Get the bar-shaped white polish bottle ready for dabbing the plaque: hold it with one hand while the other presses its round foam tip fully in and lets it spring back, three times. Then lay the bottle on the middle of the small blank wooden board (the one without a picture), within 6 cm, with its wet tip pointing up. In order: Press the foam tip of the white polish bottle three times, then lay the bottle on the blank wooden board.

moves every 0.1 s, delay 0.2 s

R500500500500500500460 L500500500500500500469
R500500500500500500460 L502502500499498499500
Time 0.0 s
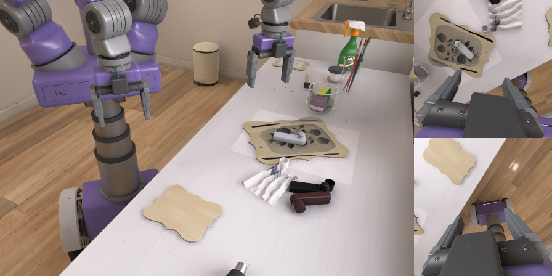C534 R451599411500600500405500468094e404494447 L542592451500600500405500468094e499493498

R500500500500500500460 L504505500497495498500
R500500500500500500460 L507509501496491496500
R500500500500500500460 L510513502494487494500
R500500500500500500460 L511515502493485492500
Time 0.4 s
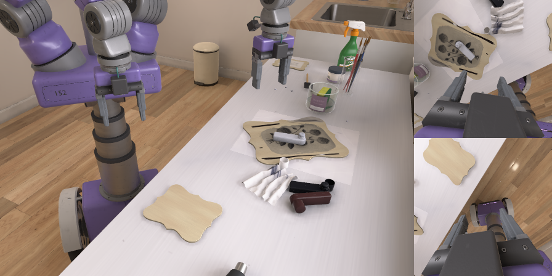C534 R451599411500600500405500468052e404494447 L544595452505600496409503458063e499493498

R500500500500500500460 L512515502493485492500
R500500500500500500469 L511515501493485493500
L511516502492485493500
L511516502492485492500
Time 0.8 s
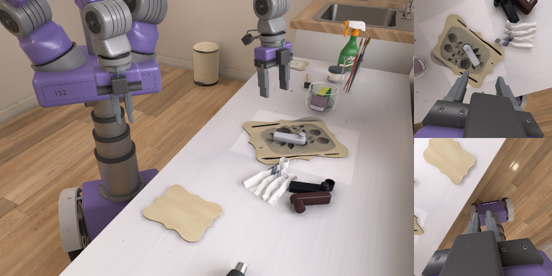C534 R451599411500600500405500468002e404494447 L549601452517598489420507440063e499493498

L511515502493485492500
L510516502493485493500
L510516502493485493500
L509516502493485493500
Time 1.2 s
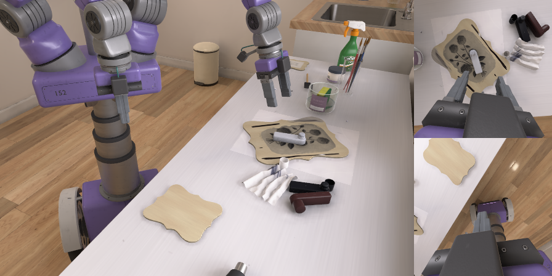C534 R451599411500600500405500468000e404494447 L553609454531594483437507423063e498495491

L509516502493485492500
L509516502493484492500
L509515502493484492500
L508514502494487493500
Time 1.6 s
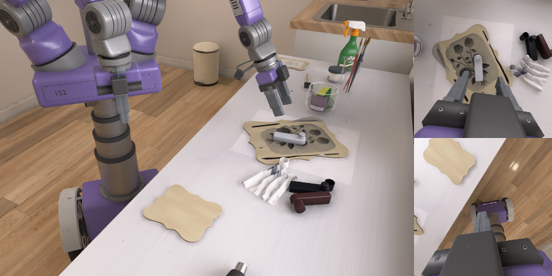C534 R451599411500600500405500468000e404494447 L557616454546587483458504409063e494500475

L506514502495491495500
L504512502497494497500
L503510502
L501506500
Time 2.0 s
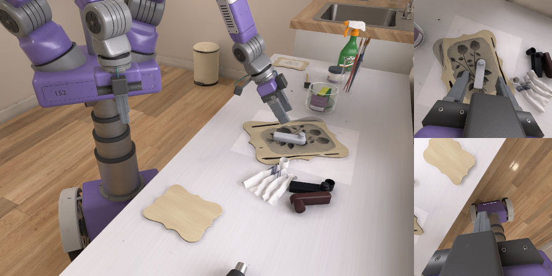C534 R451599411500600500405500468000e404494447 L560622455555582484473500404063e492508465

L500503500
hold
hold
L504508499
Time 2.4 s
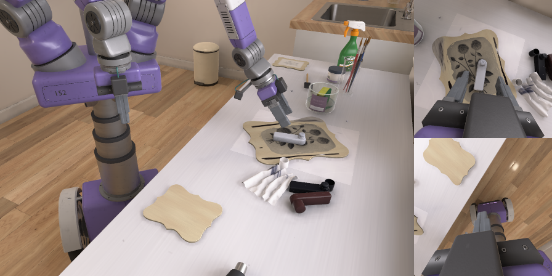C534 R451599411500600500405500468000e404494447 L561624456555582484473500404063e493509464

L509518498
L513526497
L515529496
L513526497
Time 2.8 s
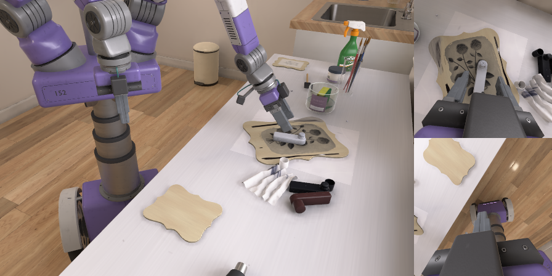C534 R451599411500600500405500468000e404494447 L564630455555582484473500404063e497516462

L510519498
L506511499
L503505499
L501502499
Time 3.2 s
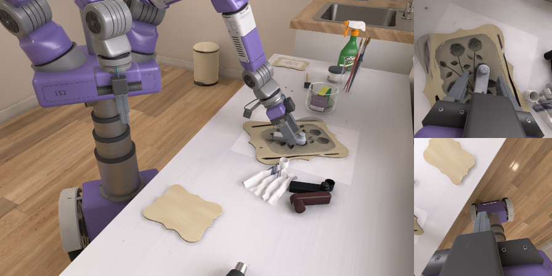C534 R451599411500600500405500468000e404494447 L569640454555582484473500404063e502525461

hold
hold
hold
L500500500500500500460
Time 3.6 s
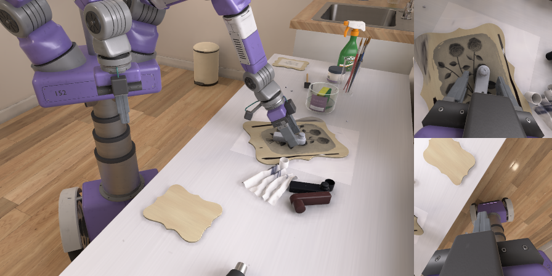C534 R451599411500600500405500468000e404494447 L569640454555582484473500404063e502525461

L500500500500500500460
L500500500500500500460
hold
L500500500500500500460
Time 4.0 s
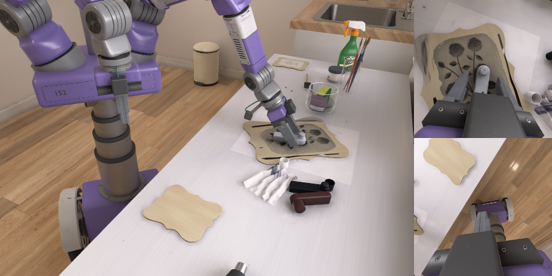C534 R451599411500600500405500468000e404494447 L569640454555582484473500404057e502525461

L500500500500500500460
L500500500500500500471
hold
L498496499
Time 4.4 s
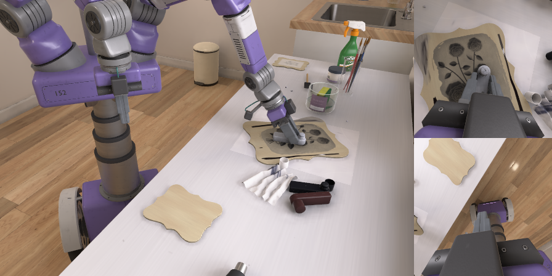C534 R451599411500600500405500468000e404494447 L569640454555582484473500404028e502525461

L495490497
L486482491500502500500
L475475484500505500500
L468475479500509500500
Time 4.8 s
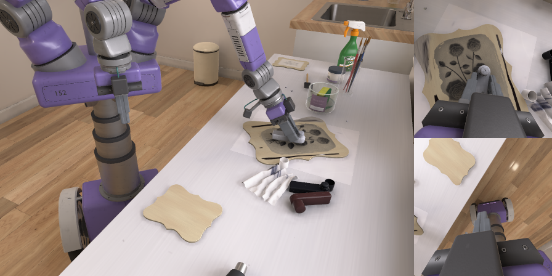C534 R451599411500600500405500468000e404494447 L566636452555582483471500404028e499521461

L465479476500514500500
L465484475500517500500
L464488475500518500500e482484500
R502500497501499498500 L462490474500518500500
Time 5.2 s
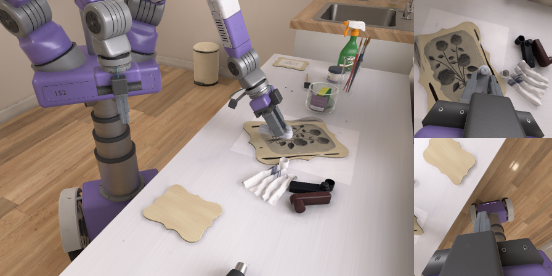C534 R451599411500600500405500468000e404495447 L549625440550582471450500413028e489510461

R504500491502498495500 L461492474500518500500
R508500485504497491500 L461494474500519500500
R513501480506496487500 L461495474500518500500
R516502476508495484500 L460495474500518500500
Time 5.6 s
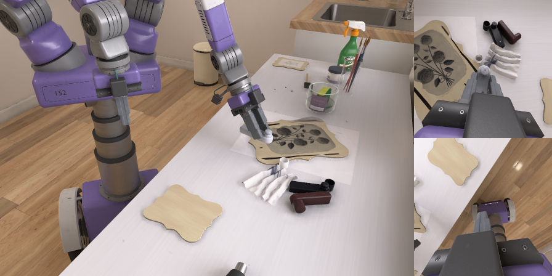C534 R453599408507600504406508466000e401496443 L534622430542582460430500428028e482505460

R517502475508494483500 L460496474500518500500
R518502477507494483500 L460497475500518501500
R520503479507494483500 L460498475500518501500e488497497
R521504481508495484500 L461498475500518500500
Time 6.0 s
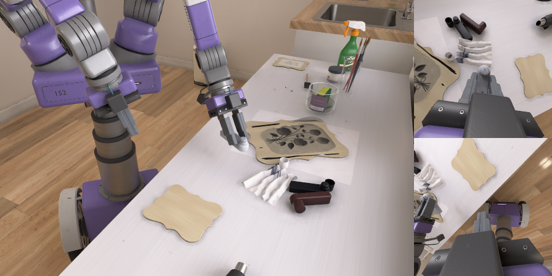C534 R462600396532593519416537460000e394506429 L515620417527582450412500453028e477502460

R523506483508495484500 L460499474500518500500
R526508488507494483500 L460500475500518500500
R527510493507494483500 L460500476500518500500
R526512499506496487500 L462500477500517500500
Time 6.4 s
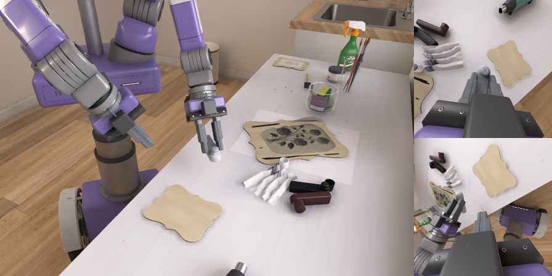C534 R471602391549581531430558459000e392522418 L499620406515582445403500475028e472502458

R524513504504498492500 L466500480500515501500
R520511506502499496500 L473500485500512501500
R513507506 L482500490500508500500
R506504504 L489500494500505500500
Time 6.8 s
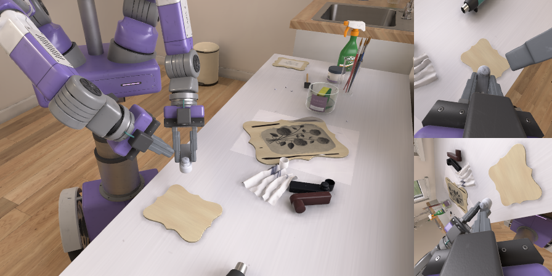C534 R482608392558571539441570461000e396536415 L484620397500582443400500499028e471503457

hold
hold
hold
L500500500
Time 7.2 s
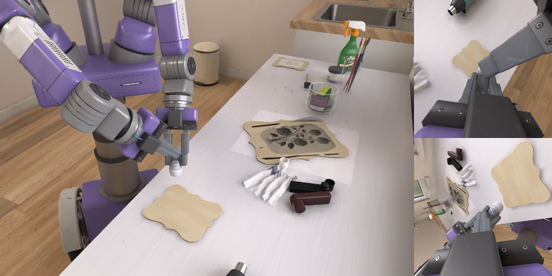C534 R483609393558571539441570461000e397536415 L482620396499582443400500502028e471503456

R500503499
R500509500
R500512500
R500510500
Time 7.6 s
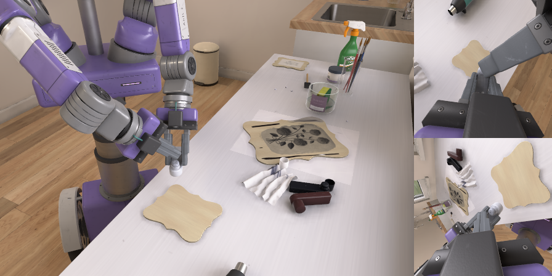C534 R483610393558571539441570461000e397537415 L482620396499582443400500502028e471503456

R500508500
R500507500
R500506499
L500498499499500500500
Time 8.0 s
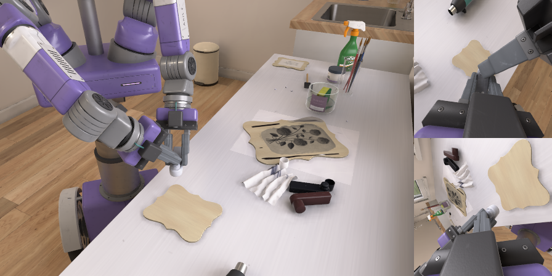C534 R483614393558571539441570461000e398540414 L482620396499582443400500502028e471503456

hold
hold
hold
R499495500
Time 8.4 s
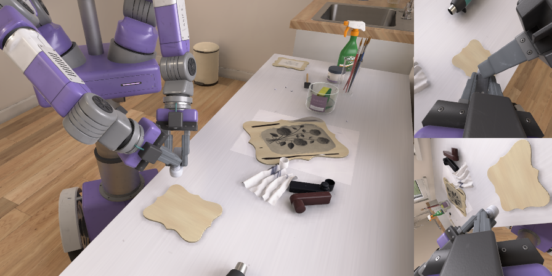C534 R483614392558571539441570461000e398540414 L482621396499582443400500502028e471503456

R499489500
R500490501 L500499501
hold
R500504500
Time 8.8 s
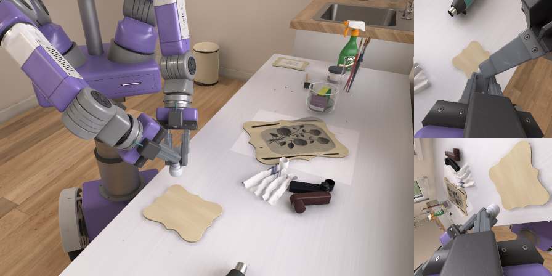C534 R483611392558571539441570461000e397538414 L482620396499582442400500502028e470503456

R500509500
R500509500
R500507500
R500505499
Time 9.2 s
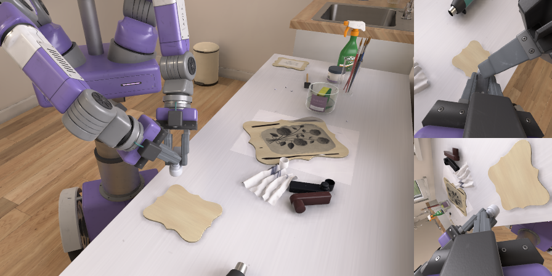C534 R483614393558571539441570461000e398540414 L482620396499582443400500502028e470503456

hold
hold
hold
R500495500
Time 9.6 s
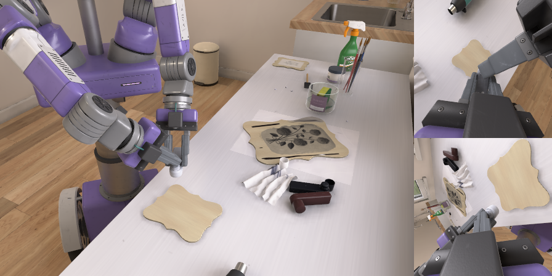C534 R483614393558571539441570461000e398540414 L482621396499582443400500502028e470503456

R500488500
R500490500
R500497500
R500504500
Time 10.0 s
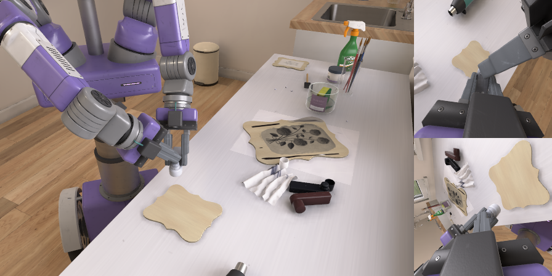C534 R483611393558571539441570461000e397538414 L482620396499582442400500502028e470503456

R500508500
R500509500
R500508500
R500505499
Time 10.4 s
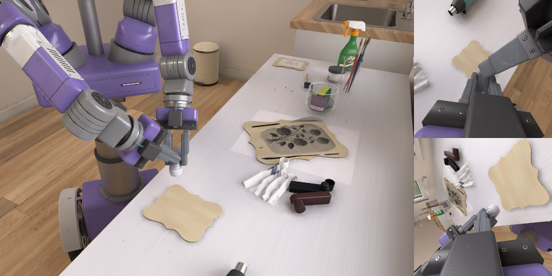C534 R483614393558571539441570461000e398540414 L482620396499582443400500502028e470503456

hold
hold
hold
R500495500
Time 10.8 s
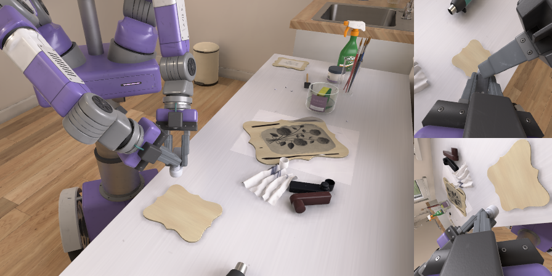C534 R483614393558571539441570461000e398540414 L482621396499582443400500502028e470503456

R499487499
R497483498
R492483495
R482480488
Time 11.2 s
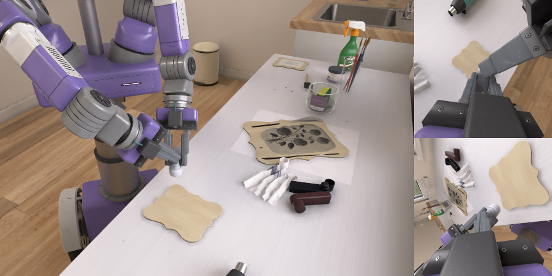C534 R482610392558571539441570461000e397537414 L482620396499582442400500502028e470503456

R472478482 L501501499
R466479478 L502502491500501500500
R464482477 L504505481
R466486478 L507512471500502500500e511519489
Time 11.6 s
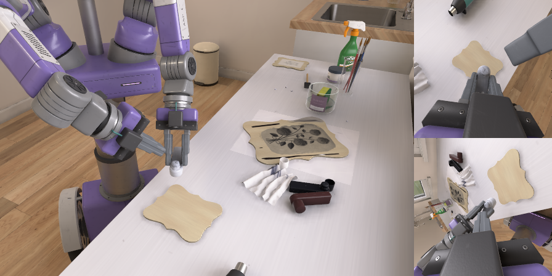C534 R469600383558571539440570461000e390532413 L483621393498582442400500503028e471504456

R469489480 L509518465500502500500
R476492484 L508526467500502500500
R483495489 L507531473500502500500
R491498495 L504530484
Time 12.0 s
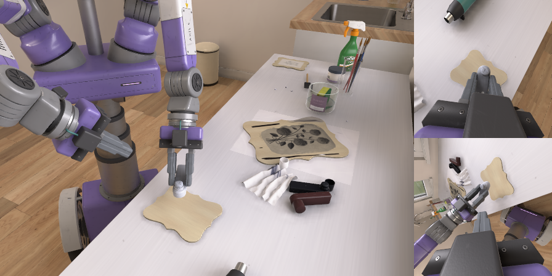C534 R458595376558571539441570461000e383531412 L486628380497582443400500506028e478516450

L502525493499501500500
L500516497
L500508499
L500503500
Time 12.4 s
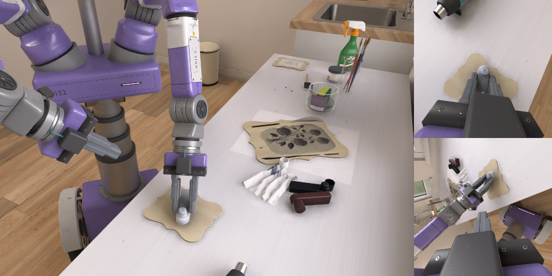C534 R456595374558571539441570461000e382531411 L487640376496582442400500507028e480527446

hold
hold
R500500500500500500540 L500501500500500500535
R500500500500500500540
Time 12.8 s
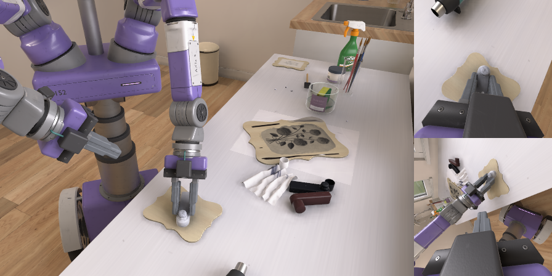C534 R456595374558571539441570461000e382531411 L487640375496582443400500507028e480527446

R500500500500500500540
R500500500500500500540
R500500500500500500536 L500500500
hold
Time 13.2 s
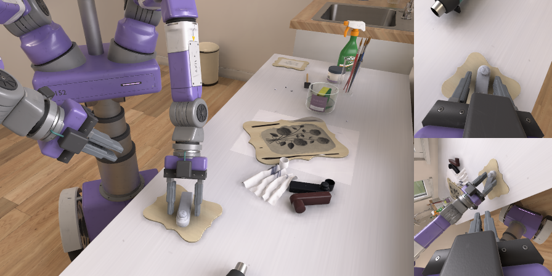C534 R456595374558571539441570461032e382531411 L487640375496582442400500507063e480527446

hold
hold
L500494502
L501484504
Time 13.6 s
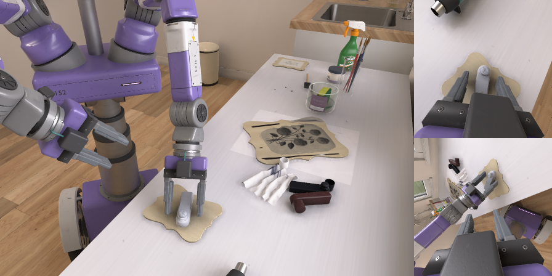C534 R456595374558571539441570461047e382531411 L487640376496582442400500508063e480527445

L501471508
L501460512
L500454514
L501456514
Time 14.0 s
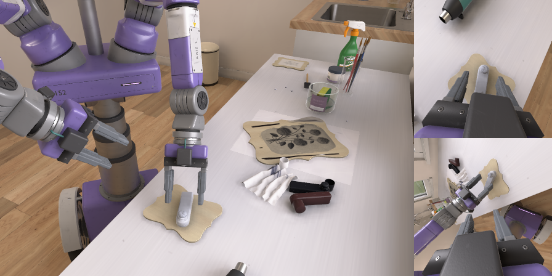C534 R456595374558571539441570461047e382531411 L487626380496582442400500507063e481517451

L501464512
L501474509
L501484506
L501493503
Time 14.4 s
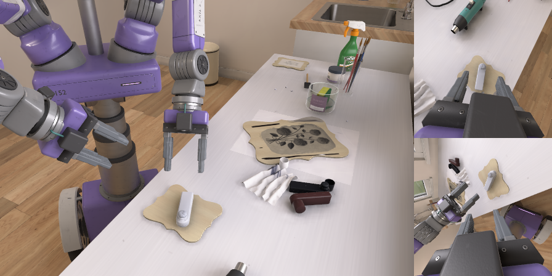C534 R456595374558571539441570461047e382531411 L488612384496582442400500507063e485504463

L500499500
hold
hold
hold
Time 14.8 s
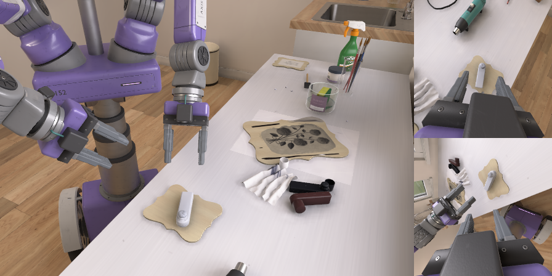C534 R456595374558571539441570461047e382531411 L488610385496582442400500507063e487503465

hold
hold
hold
hold
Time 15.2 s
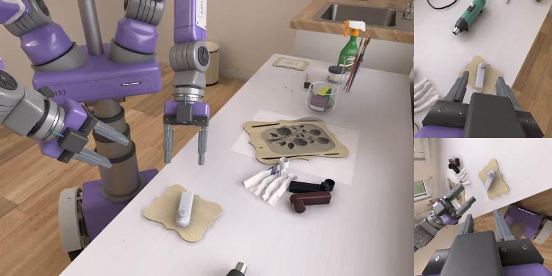C534 R456595374558571539441570461047e382531411 L488610385496582442400500507063e487503465

hold
hold
hold
hold
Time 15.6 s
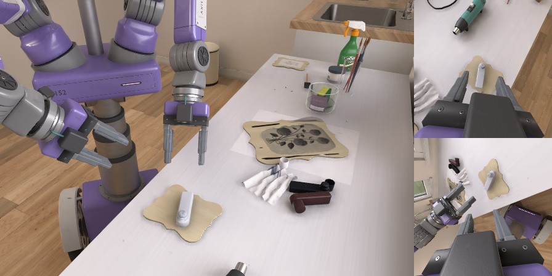C534 R456595374558571539441570461047e382531411 L488610385496582442400500507063e487503465

hold
hold
hold
hold
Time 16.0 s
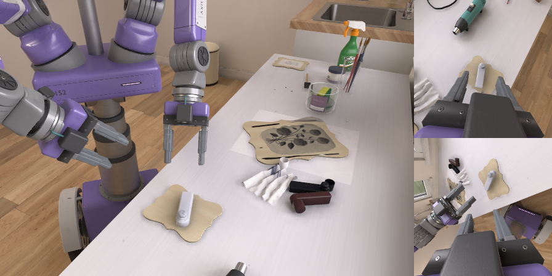C534 R456595374558571539441570461047e382531411 L488610385496582442400500507063e487503465

done
